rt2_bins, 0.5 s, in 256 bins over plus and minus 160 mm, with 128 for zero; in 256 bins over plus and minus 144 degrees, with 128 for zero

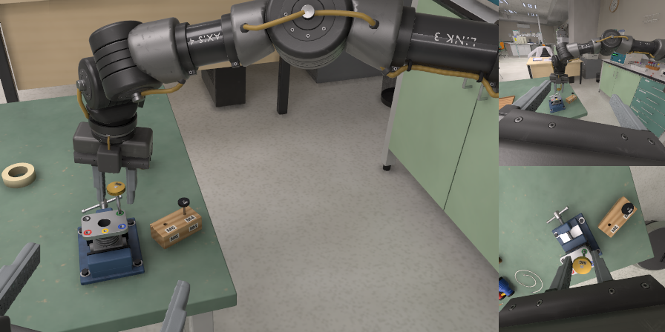R 730 -168 127, 10 2 -100, -93 -35 -10, 36. L 499 172 365, 21 -97 -7, -96 -20 -18, 110. Camera 300 404 686, 27 -76 -59, -94 -34 2

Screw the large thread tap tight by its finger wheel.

0 128 127 128 123 130 181 171 128 128 128 128 128 128 0
